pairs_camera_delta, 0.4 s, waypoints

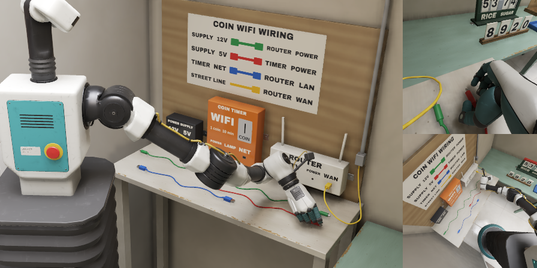R 382 279 1705, 50 74 45, 18 41 -89, 18, tips 17 24 106, 17 70 108, 7 43 74, -9 40 66, -21 39 59. Base. Camera 969, 2 -91 -41

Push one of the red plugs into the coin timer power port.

position x=+1 y=+7 z=+2 rotation rx=+0.0 ry=+0.5 rz=-0.1 grip=+1 thumb thumb_x=+0 thumb_y=-1 thumb_z=+0 index index_x=+0 index_y=+0 index_z=+0 middle middle_x=+0 middle_y=+0 middle_z=+0 ring ring_x=+0 ring_y=+0 ring_z=-1 little little_x=+0 little_y=+0 little_z=+0 | base forward=+0 left=+0 turn_left=+0.0
